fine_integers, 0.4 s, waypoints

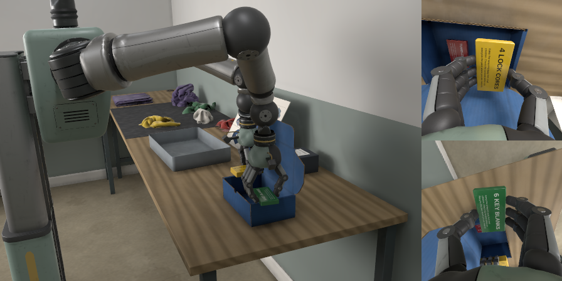R 525 -192 956, 0 0 -100, -98 18 0, 47, tips 0 -33 145, 23 32 146, 0 32 146, -23 32 146. L 581 41 944, -1 1 -100, 0 100 1, 51, tips 0 35 145, 23 -33 146, 0 -34 147, -23 -34 147. Base. Camera 58 -1114 1425, 31 91 -29, 94 -33 -5
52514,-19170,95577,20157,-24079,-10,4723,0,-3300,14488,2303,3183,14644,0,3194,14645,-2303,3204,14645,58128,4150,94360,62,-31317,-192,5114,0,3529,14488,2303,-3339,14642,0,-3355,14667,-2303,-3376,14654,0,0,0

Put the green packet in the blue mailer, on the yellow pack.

54427,-18825,95372,22188,-22239,40,3275,0,-1928,14187,2303,2485,14542,0,2495,14542,-2303,2505,14543,59210,2497,87879,-72,-31402,-182,3645,0,2218,14254,2303,-2562,14485,0,-2601,14567,-2303,-2721,14558,-9,15,0
